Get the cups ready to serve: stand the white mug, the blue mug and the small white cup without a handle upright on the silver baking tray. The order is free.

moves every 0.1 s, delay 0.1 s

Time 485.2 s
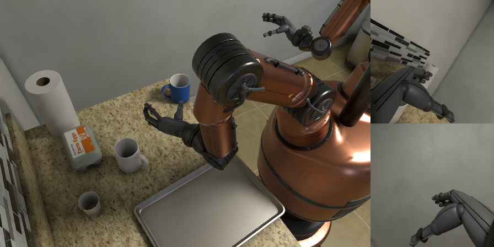C551 R574667502401511512510481598080t513490603i518589604m503590605r489590602e663618503 L485662398474511596596510525080t513510603i518411604m503411605r489410602e518589351

hold
L499500498500501499500
L497502496499503497500
L494504492498506493500
L491506489496508490500
L490506487494509487500
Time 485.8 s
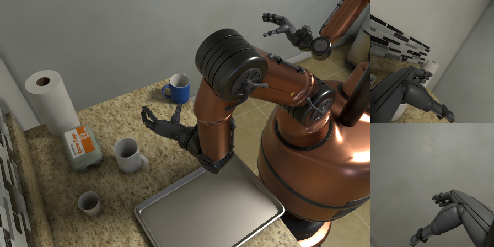C551 R574667502401511512510481598080t513490603i518589604m503590605r489590602e663618503 L483664395481514597598503518080t513510603i518411604m503411605r489410602e519587352

L489507486493508485500
L489507485492506485500
L489507486491505485500
L489507486490504485500
L489506486489502485500
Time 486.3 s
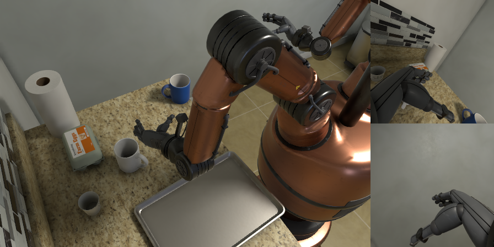C551 R574667502401511512510481598080t513490603i518589604m503590605r489590602e663618503 L477669387502532595597475507080t513510603i518411604m503411605r489410602e525580356

L490506487488499485500
L490506487488498485500
L490507487488496486500
L490507487487495487500
L491507487487494489500
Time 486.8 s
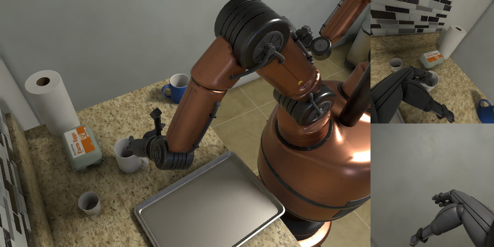C551 R574667502401511512510481598080t513490603i518589604m503590605r489590602e663618503 L472673379509551585586453520080t513510603i518411604m503411605r489410602e528576360

L491507487487492490500
L490507487486490491500
L490507487486489492500
L490507486487489494500
L491507486487488496500
